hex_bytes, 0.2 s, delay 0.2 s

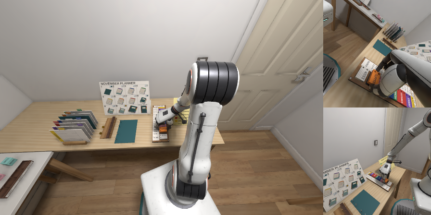R 11 723 459, -1 100 -1, -100 -1 -4, 33, tips 21 29 176, 21 103 178, 9 64 89, -14 61 80, -31 59 73. Base. Camera 782, 0 73 69, 100 0 0

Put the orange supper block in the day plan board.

804807834800800800DE4800800800800800800800800800800800800800800800800800800
